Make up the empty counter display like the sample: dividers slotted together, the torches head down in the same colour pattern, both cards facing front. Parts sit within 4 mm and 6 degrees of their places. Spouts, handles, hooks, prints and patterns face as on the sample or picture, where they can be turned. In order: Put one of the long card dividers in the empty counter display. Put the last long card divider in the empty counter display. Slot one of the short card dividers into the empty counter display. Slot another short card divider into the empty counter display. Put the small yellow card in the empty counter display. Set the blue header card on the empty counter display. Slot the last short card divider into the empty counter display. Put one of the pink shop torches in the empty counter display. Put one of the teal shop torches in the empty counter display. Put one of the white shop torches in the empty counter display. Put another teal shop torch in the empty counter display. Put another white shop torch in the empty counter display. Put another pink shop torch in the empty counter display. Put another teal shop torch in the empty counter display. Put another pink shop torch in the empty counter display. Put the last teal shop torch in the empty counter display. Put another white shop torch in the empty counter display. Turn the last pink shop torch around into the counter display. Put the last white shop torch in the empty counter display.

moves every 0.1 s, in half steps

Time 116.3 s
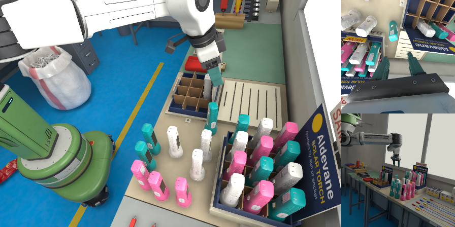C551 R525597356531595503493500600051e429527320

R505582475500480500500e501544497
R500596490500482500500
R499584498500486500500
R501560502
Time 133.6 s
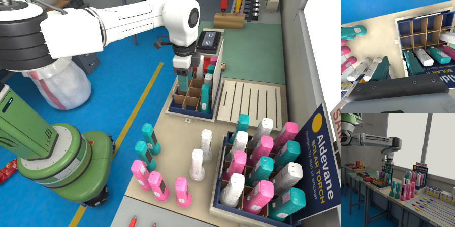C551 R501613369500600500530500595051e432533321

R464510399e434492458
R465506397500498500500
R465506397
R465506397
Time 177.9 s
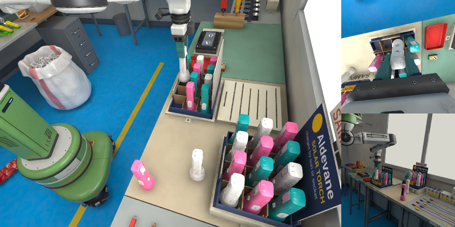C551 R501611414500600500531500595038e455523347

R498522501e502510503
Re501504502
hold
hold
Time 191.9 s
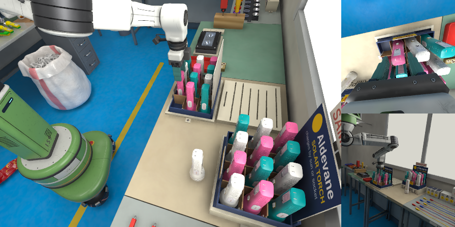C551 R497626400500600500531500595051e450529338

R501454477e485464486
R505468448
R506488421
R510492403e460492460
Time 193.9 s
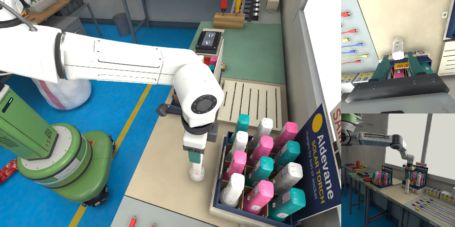C551 R506619309500600500527500596051e426530317

hold
hold
R501510502500498500500
R503524501
R501540502500498500500
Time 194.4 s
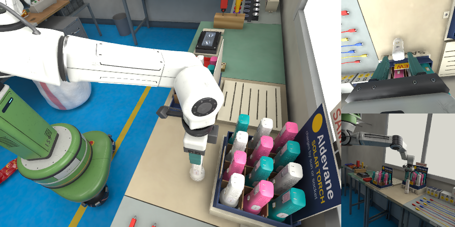C551 R507621309500600500526500596051e427532318

R501548502e509528506
R501540502e509522506
R501526502500498500460e503510505
R499512498500500500460e501508502
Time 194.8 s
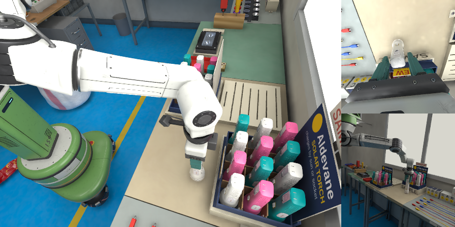C551 R507630309500600500525500597051e428537319

R500506500500500500460e498504501
R500504500500500500460
R500500500499500498461
hold
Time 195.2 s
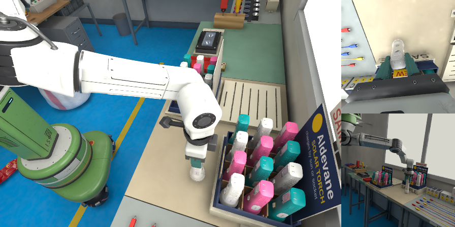C551 R507631309500600500525500597038e428537319

R500500500500500500500
hold
hold
hold
R498486501
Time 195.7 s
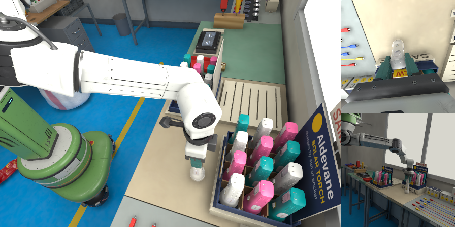C551 R507631309500600500525500597038e428538319

R498470504
R495444513
R489426527e483442490
R482424551500502500500e479434490
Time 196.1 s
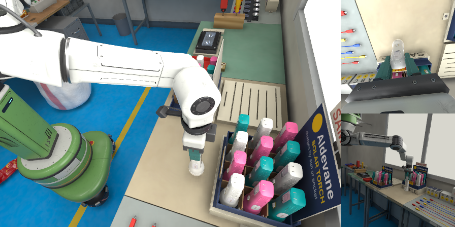C551 R506620312500600500525500597038e425530317

R474436571e477440492
R468456588501502502500e479450495
R466472594e484458499
R465488600500502500500e491470501
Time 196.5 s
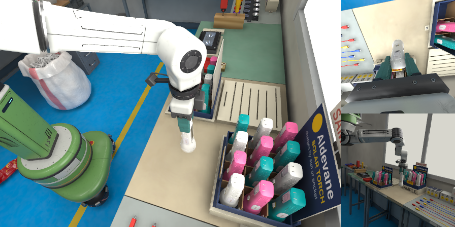C551 R500611327500600500527500596038e421518316

R465496600500504500500e498478504
R465500600e505482507
R466500602503502501500e511484509
R469500602e519488514
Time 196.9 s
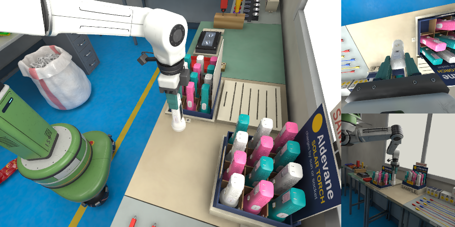C551 R492610351500600500529500596038e422514317

R474500603500502500500e526494516
R481500603500502500500e540498526
R493498602e549502532
R510502595501502502500e554508536
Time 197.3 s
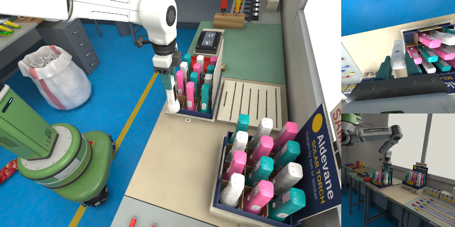C551 R488610370500600500530500595038e430513322

R524506583e556514539
R523514557
R513516530
R505512511
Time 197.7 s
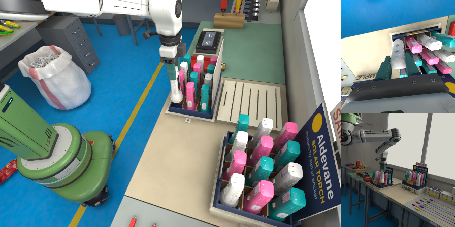C551 R492612385499600500531500595038e439517329

hold
hold
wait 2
R500504500
R499510498
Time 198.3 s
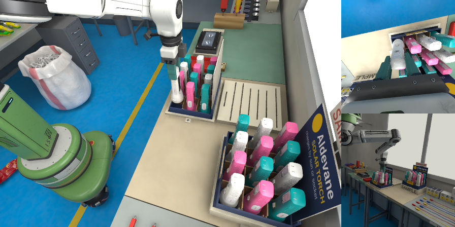C551 R492613386499600500531500595038e440518329

R499518498
R500522500
R501530502
R501538502
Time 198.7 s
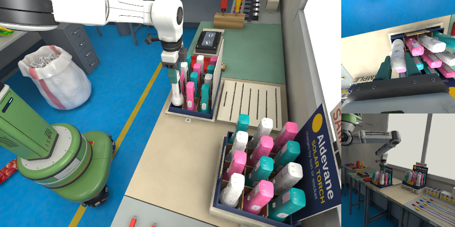C551 R492618386499600500531500595038e440521329

R500542500e507524503
R500540500501500497500e508526504
R500534500e503522501
R500526500
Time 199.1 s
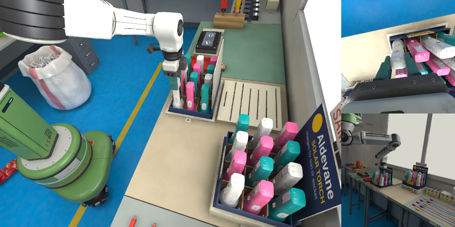C551 R493627386500600500531500595038e442527330

R498518501
R500508500
hold
R500502500
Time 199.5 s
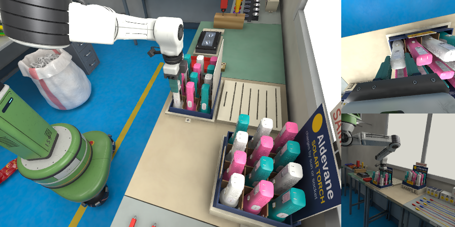C551 R492630386500600500531500595038e442529330

hold
hold
R499502498500500500513
hold
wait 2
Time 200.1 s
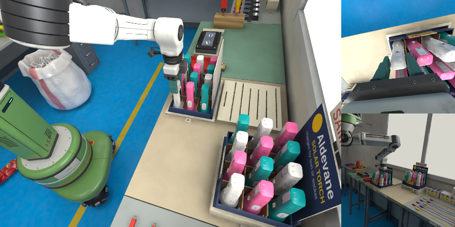C551 R492630386500600500531500595050e442529330

hold
hold
R500494500
R500484500
R500464500
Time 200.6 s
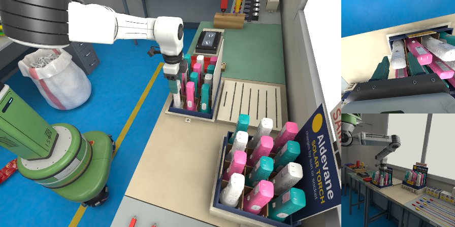C551 R492629386500600500531500595051e442528330

R500444500
R498426501e490448500
R500414500e486436500
R500410500e483438500
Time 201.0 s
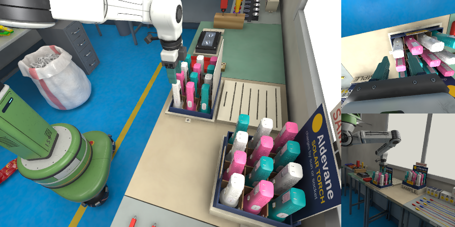C551 R492614386500600500531500595051e439518329

R498418501e484448501
R498434501e487458502
R500456500
R500476500
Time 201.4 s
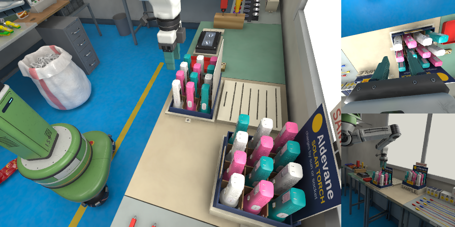C551 R492600386500600500531500595051e436509329

hold
hold
hold
hold
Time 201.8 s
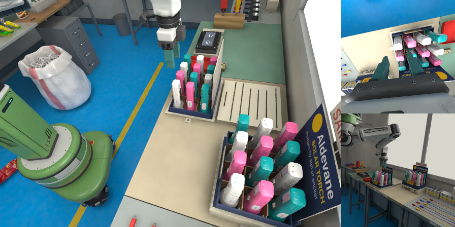C551 R492599386500600500531500595051e436508329

hold
hold
hold
hold
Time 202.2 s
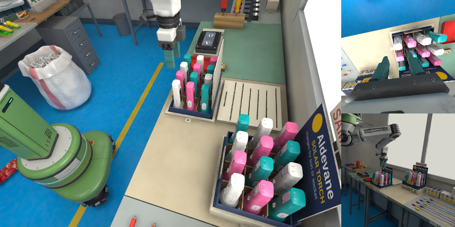C551 R492599386500600500531500595051e436508329

hold
hold
hold
hold
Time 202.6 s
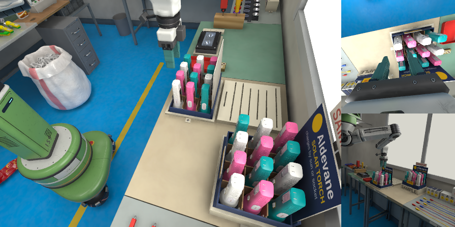C551 R492599386500600500531500595051e436508329

done
